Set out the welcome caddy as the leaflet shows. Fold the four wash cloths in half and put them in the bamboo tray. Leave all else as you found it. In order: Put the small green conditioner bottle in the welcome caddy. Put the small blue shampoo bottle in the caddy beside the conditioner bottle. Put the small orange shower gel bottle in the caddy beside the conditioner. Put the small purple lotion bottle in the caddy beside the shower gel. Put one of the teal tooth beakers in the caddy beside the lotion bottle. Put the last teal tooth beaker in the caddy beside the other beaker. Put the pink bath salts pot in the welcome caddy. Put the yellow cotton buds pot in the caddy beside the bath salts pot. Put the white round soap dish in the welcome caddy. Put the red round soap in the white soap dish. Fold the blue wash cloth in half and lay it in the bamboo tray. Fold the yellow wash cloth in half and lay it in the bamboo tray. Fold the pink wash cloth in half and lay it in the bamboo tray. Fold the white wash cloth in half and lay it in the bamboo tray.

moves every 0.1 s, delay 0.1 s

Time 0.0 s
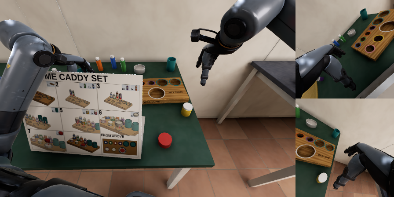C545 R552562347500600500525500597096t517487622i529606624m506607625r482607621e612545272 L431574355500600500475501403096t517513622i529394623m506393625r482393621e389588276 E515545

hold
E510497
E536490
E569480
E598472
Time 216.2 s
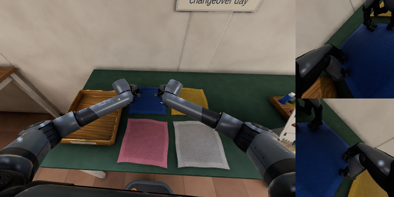C550 R524653380500600500484500599033t517523623i526573625m506573624r487540566e586594287 L478652382500600500474500403020t518467621i526431623m506431623r487460564e411597290 E504550

Rm500495499r500500497 Lt500503502m500500501
Rt501508499i500495500m500495500r500500497 Lt499505502i500500501m500499501r500500499
Rt499491502i500504501m500503501r500500503 Lt499508502i500498501m500497501r500500503
Lt499510501i500496500m500496501r500500505
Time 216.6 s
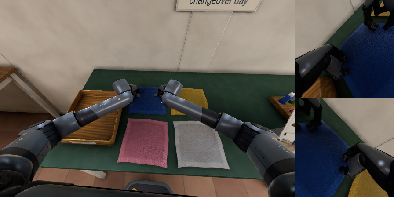C550 R524653380500600500484500599017t518533621i525567624m506567623r487540563e586594287 L478652382500600500474500403020t517468622i525432624m506432623r487460562e411597290 E504550

Rm500504501 Lt499510501m500496501
Ri500501500 Lt500508501i500496500m500496501
Rt500501500i500498500m500498500 Lt500504501i500498501m500498501
Rt500505500m500499500 Lt500498500m500500501
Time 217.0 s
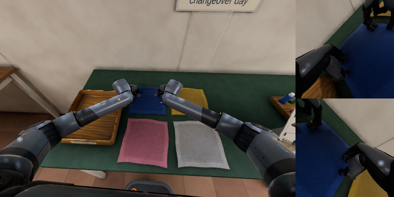C550 R524653380500600500484500599032t517523623i526571625m506571624r487540566e586594287 L478652382500600500474500403030t517477623i526430624m506430624r487460566e411597290 E504550

Rt501509498i500497499m500497499r500500498 Lt501492499i500502500m500502500r500500498
Rt501512498i500496499m500496499r500500497 Lt501487498i500504499m500504499r500500497
Rt501510498i500495499m500495499 Lt501487497i500505499m500505498
Rt501513496i499494499m500494498r500500497 Lt501486496i499507499m500507498r500500497
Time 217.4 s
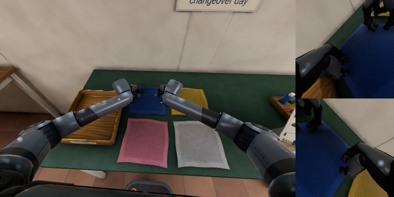C550 R524653380500600500484500599018t518533622i525567624m506568624r487540564e586594287 L478652382500600500474500403020t517469622i525432624m506432624r487460564e411597290 E504550

Rt501512496i499493499m500493498r500500497 Lt501489497i499507499m500507499r500500497
Rt499490503i500502502m500501502r500500504 Lt501491498i499507499m500506499
Rt499490504i500504501m500503502r500500505 Lt501494498i499507498m500505499r500500497
Rt499497502i500500501m500500501r500500502 Lt500495499i499506499m500504499
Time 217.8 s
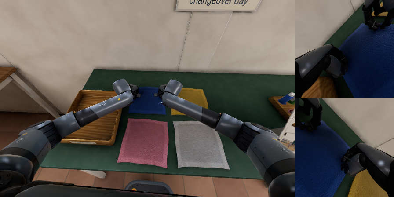C550 R524653380500600500484500599014t517534622i525565624m506565624r487540566e586594287 L478652382500600500474500403000t519455619i525438623m506441622r487460561e411597290 E504550

Rt499498501i500497500m500497500r500500501 Lt499500501i500504499m500502500r500499497
Rt500504499 Lt498514505i500499502m500497503r500500507
Rt501511497i499494498m500494498r500500498 Lt499509504i500498501m500497502
Rt502515495i499492497m500493497r500500497 Lt499511503i500498501m500496502r500500506
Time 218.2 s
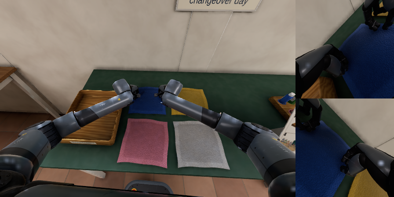C550 R524653380500600500484500599010t517536622i525562624m506562624r487540566e586594287 L478652382500600500474500403003t517460621i525440624m506441623r487460562e411597290 E504550

Rt501510497i500495498m500495498 Lt499508502i500498501m500497502r500500502
Rt501507497i500496499m500497499r500500497 Lt500503501m500498501
Rt499489504i500504502m500504503r500500503 Lt501494499i500501500m500501500r500500499
Rt499492503m500504502 Lt501486496i500505498m500505498r500500497
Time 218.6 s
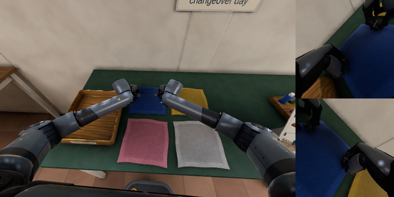C550 R524653380500600500484500599000t518545620i525558623m506556622r487540563e586594287 L478652382500600500474500403008t517465623i525440624m506440624r487460566e411597290 E504550

Rt500501500i500499500m500499500r500501501 Lt502483494i499507497m500507497
Rt499497501i500497500m500498501r500500501 Lt501486495i499507498r500500497
Rt500502500i500499500m500499500 Lm500505498r500500497
Rt501508498i500496499m500497499r500500498 Li500505499
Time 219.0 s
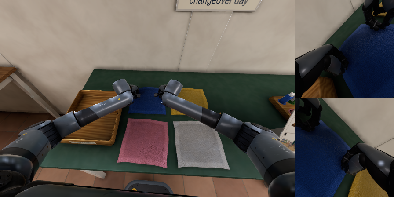C550 R524653380500600500484500599001t517540622i524558624m506557624r487540566e586594287 L478653382500600500474500403000t518452619i524443623m506445622r487460563e411597290 E504550

Rt502515495i499493498m500494497 Lt501493497i500506498m500503499r500500497
Rt502513495i499493498r500500497 Lm500504499
Rt501511495m500495498r500500497 Lr500499497
Rt499496503i500498501m500500503r500500504 Li499507498
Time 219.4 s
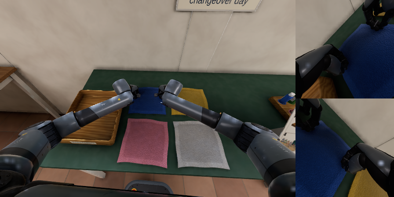C550 R524653380500600500484500599000t517547620i524556624m506553622r487540562e586594287 L478652382500600500474500403000t517452620i524443623m506447622r487459559e411597290 E504550

Ri500497501m500500503 Lt502492497
Rt500498502i500496500m500498501r500500504 Lr500499499
Rt500503501i499494500m500495500
Ri499493499m500495500 Lm500504499r500499499
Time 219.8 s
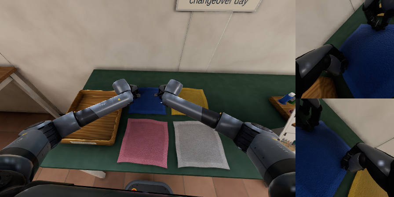C550 R524653380500600500484500599000t517543624i524555625m506552625r487540567e586594287 L478652382500600500474500403000t518452620i524443624m506447622r487458557e411597290 E504550

Rm500497500 Lr500499499
Rt501511496i499492497m500495497r500500499 Li499507497m500504498
Rt502520493i499488496m500491495r500500497 Lt501491497
Rt503524491i499487495m500489494
Rr500500497
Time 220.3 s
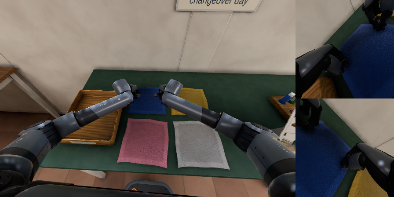C550 R524653380500600500484500599000t516544624i524552625m506549625r487540565e586594287 L478652382500600500474500403000t517452620i524443624m506447622r486457556e411597290 E504550

Rr500500497 Lt502491496i499508498m500504498
Rr500500497
Rr500500497
Rr500500497 Li499509497m500505498
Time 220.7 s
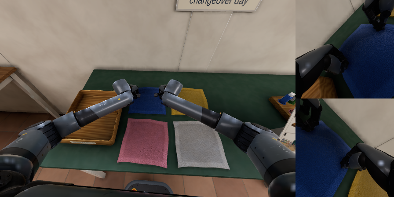C550 R524653380500600500484500599000t516545624i524552625m506549624r487540561e586594287 L478652382500600500474500403000t517452620i524443624m506447622r486457556e411597290 E504550

hold
Rr500501498 Lt502490496
Rr500501498
hold
Rr500501499
R500498500 L499500500m500505498
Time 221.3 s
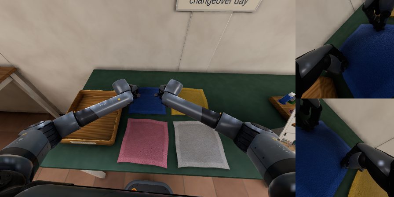C550 R524653380500600500484500599000t516545624i524552625m506549624r487541557e586594287 L478652382500600500474500403000t517452621i524443624m506448622r486457556e411597290 E504550

R500495500r500501499 L499496500
R500491500 L500492500
R499489500 L500489500t502489495i499510496
R500488500 L500488500
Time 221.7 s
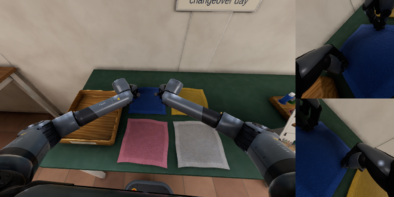C550 R524651380500600500484500599000t516545624i524552625m506549624r486542556e587594287 L477651381500600500474500403000t517452621i524443624m506448623r486457556e411596290 E504550

R501489500t501501499i500497499m500502500r500500501 L500489500
R500492500t501498499i500499499r500499504e503494502 L500492500
Rr500498507
Rr500498507
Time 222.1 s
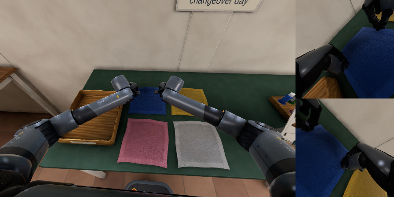C550 R524647380500600500484500599000t516543624i524553626m506550625r487542558e588592288 L477647382500600500474500403000t517452621i524444624m506448623r486457556e410595291 E504550

Rt501504499i500497499m500499500 Lt501496498i500506498m500502499r500499498
Rt501504499 L501500500t500504501i500501500m500498501
Lt499505501m500497501r500500501
Rt500502499m500500499 Li500501500r500501504
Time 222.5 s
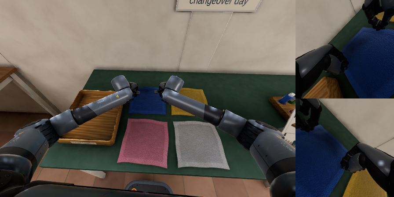C550 R524647380500600500484500599000t517542624i524553625m506550625r487540564e588592288 L478647382500600500474500403000t517454621i524443625m506447623r486457555e410595291 E504550

L501500500r500502504
Ri500498499r500500501 Lt500498499i500502499m500501499r500502504
Rt500503499i500498499r500501500 Lt502490497i500506498m500505498r500501502
Rm500499500r500500499 Lt500504502i500502500m500500501r500501508
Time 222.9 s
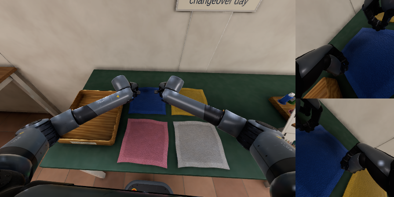C550 R524647380500600500484500599000t516542624i524552625m506550624r487540565e588592288 L478647382500600500474500403000t516457622i524444624m506445624r487459559e410595291 E504550

Rt501504499i500497499r500500498 Lt500502502i500503500m500502501
Rr500500498 Lt500502501i500503500m500500501
Rt500503499i500498499 Lt501497499i500502499m500502499r500500501
Lt502489496i500506498m500505497r500500497
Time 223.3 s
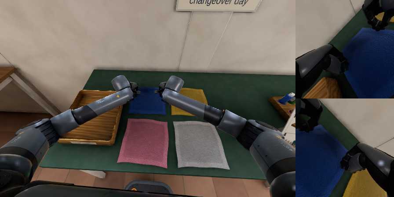C550 R524647380500600500484500599000t517542623i524553625m506550624r487541563e588592288 L478647382500600500474500403000t517458623i524446625m506447624r487460567e410595291 E504550

Lt501495499i500503499m500502499
Lt500498500i500502500m500501500r500500497
Lr500500497
Rr500500499 Lt500501500i500497500m500499500r500500498
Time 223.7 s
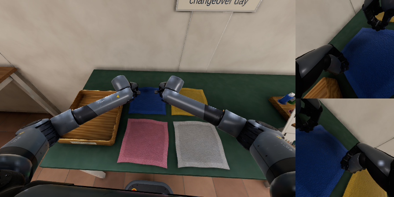C550 R524647380500600500484500599000t516542623i524553625m506550624r487541563e588592288 L478647382500600500474500403000t516457623i524446625m506448624r487460563e410595291 E504550

Lt500515503i501485503m500494502r500502506
Lt498534503i503468503m500473505r500498532
Lt501541501i504463500m500460503r498470555
Lt502533498i503467496m500460499r495436549
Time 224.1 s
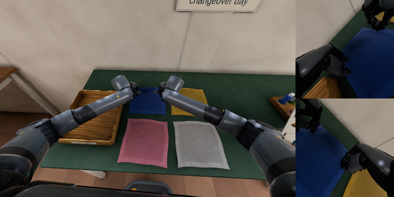C550 R524647380500600500484500599000t516542623i524553625m506550624r487541562e588592288 L478647382500600500474500403037t516480627i526422628m506431628r487462584e410595291 E504550

Lt501526495i502479496r495444526
Li501488497m500488498r497467504
Lm500492498r499486498
Rt501503499 Lr499491498
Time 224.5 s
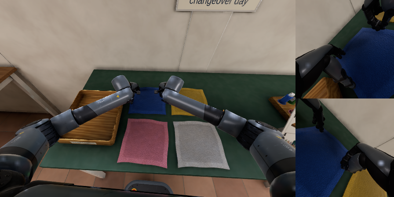C550 R524647380500600500484500599000t516542623i524553625m506550624r487541562e588592288 L478647382500600500474500403096t517511622i529394624m506397626r483399623e410595291 E504550

Lm500496499
Rt500498500i500505502m500502501
Rt499481503i502519504m500514504r500497510
Rt498465502i503536502m500535505r501503536
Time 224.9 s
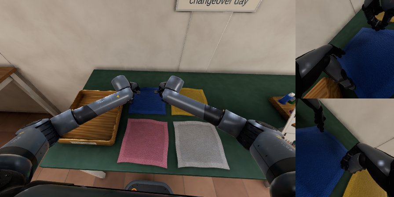C550 R524647380500600500484500599000t517541623i524556626m506551625r487540562e588592288 L478647382500600500474500403096t517512622i529394623m506393625r482394621e410595291 E504550

Rt501456499i504540498m500545501r498541558
Rt502466497i503534494m500540497r495561547
Rt502479497i502519495r495561520
Rt500489498i501508498m500512497
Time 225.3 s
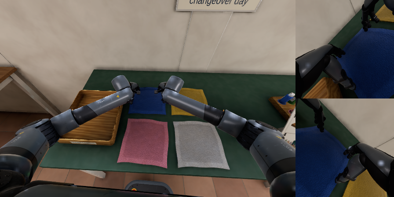C550 R524647380500600500484500599088t517496624i529601625m506600627r484585623e588592288 L478647382500600500474500403096t517512622i529394623m506393625r482393621e410595291 E504550

Rt499493498i500503499r499513498
Rt500497499i500500501m500502499
R500501500 L500501500
R500505500i500501500 L500505499
